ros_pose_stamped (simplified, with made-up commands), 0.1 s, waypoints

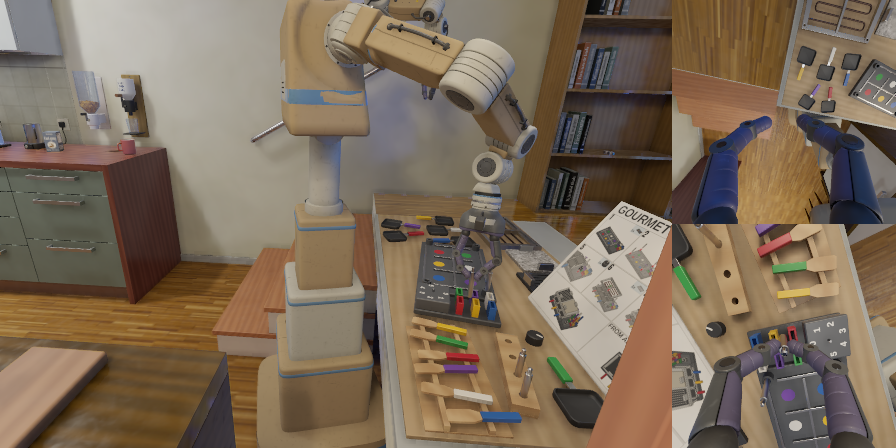R 269 -466 135, -12 -17 -98, -76 65 -1, 5, tips 0 -11 145, 0 10 145. L 453 281 501, 0 0 -100, 0 -100 0, 28, tips 0 23 146, 0 -22 146. Base. Camera -174 -1106 515, 18 92 -35, 98 -19 3
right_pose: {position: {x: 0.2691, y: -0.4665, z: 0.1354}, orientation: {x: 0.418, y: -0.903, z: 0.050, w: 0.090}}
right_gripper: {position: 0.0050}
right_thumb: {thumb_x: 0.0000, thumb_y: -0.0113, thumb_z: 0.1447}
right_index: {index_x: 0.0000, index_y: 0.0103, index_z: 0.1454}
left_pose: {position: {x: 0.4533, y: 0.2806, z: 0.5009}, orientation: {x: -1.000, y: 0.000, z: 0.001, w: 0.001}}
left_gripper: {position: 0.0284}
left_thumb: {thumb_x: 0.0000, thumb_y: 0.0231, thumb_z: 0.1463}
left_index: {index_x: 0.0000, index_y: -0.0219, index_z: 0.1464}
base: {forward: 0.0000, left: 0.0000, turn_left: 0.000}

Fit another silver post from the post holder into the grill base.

right_pose: {position: {x: 0.2424, y: -0.3923, z: 0.1345}, orientation: {x: 0.344, y: -0.933, z: 0.036, w: 0.097}}
right_gripper: {position: 0.0000}
right_thumb: {thumb_x: 0.0000, thumb_y: 0.0100, thumb_z: 0.1332}
right_index: {index_x: 0.0000, index_y: -0.0208, index_z: 0.1267}
left_pose: {position: {x: 0.4535, y: 0.2810, z: 0.5009}, orientation: {x: -1.000, y: 0.000, z: 0.000, w: 0.000}}
left_gripper: {position: 0.0288}
left_thumb: {thumb_x: 0.0000, thumb_y: 0.0231, thumb_z: 0.1464}
left_index: {index_x: 0.0000, index_y: -0.0227, index_z: 0.1467}
